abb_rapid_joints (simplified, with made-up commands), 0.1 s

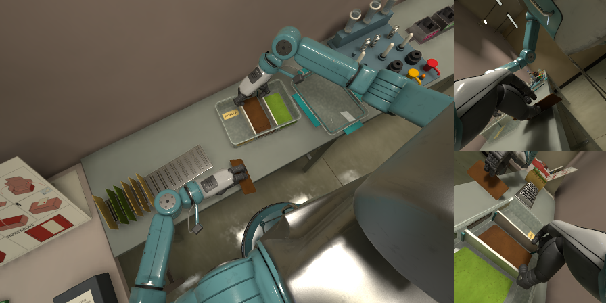R joints 55 10 -48 69 66 -76 -51, 515 -11 46, 0 -4 -100, 2 100 -4, 35, tips 15 12 112, 15 81 113, 6 44 74. L joints -5 48 -20 112 120 -53 -90, 293 133 46, 4 -64 -76, -13 76 -64, 16, tips 15 -30 125, 20 -60 126, 4 -61 125. Torso joints 311. Base. Camera 134 204 786, 32 -9 -94, -40 -91 -5
T_ROB_R: MoveAbsJ [55.1,9.5,-47.7,69.3,65.7,-76.4,-50.6], v10, fine, tool0;
T_ROB_R: g_MoveTo 35.4;
T_ROB_R: Set_thumb [15.1,12.0,112.0];
T_ROB_R: Set_index [15.3,81.1,112.7];
T_ROB_R: Set_middle [6.3,43.7,74.4];
T_ROB_L: MoveAbsJ [-5.3,48.0,-20.5,111.5,119.8,-52.7,-90.4], v10, fine, tool0;
T_ROB_L: g_MoveTo 15.7;
T_ROB_L: Set_thumb [15.1,-30.2,124.7];
T_ROB_L: Set_index [20.4,-60.5,126.4];
T_ROB_L: Set_middle [3.7,-61.4,125.4];
Set_torso [310.9];
Set_base [0.0,0.0,0.0];

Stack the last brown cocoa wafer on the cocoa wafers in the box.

T_ROB_R: MoveAbsJ [55.2,9.5,-47.8,69.3,65.7,-76.5,-50.5], v10, fine, tool0;
T_ROB_R: g_MoveTo 36.0;
T_ROB_R: Set_thumb [15.6,12.0,111.3];
T_ROB_R: Set_index [15.2,82.1,112.5];
T_ROB_R: Set_middle [6.3,43.6,74.6];
T_ROB_L: g_MoveTo 15.1;
T_ROB_L: Set_thumb [15.0,-31.5,124.7];
T_ROB_L: Set_index [21.4,-61.8,125.9];
T_ROB_L: Set_middle [3.7,-61.7,125.4];
Set_base [-0.2,-0.1,0.0];
